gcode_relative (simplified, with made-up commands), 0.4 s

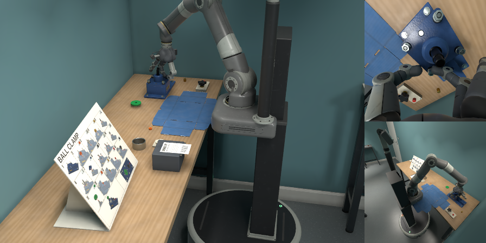R 496 -334 87, 1 0 -100, 73 -68 1, 19, tips 0 -19 158, 30 125 157, 0 24 163, -30 125 157. Base. Camera -105 1823 953, 21 -87 -45, -97 -23 -1

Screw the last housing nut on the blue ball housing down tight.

G91 G1 X42.4 Y-13.0 Z0.6 A0.0 B0.0 C0.0 S12.0
M100 (thumb) 0.0 -2.8 0.8
M100 (middle) 0.0 -0.9 -1.1
M100 (base) -0.8 0.0 -0.3
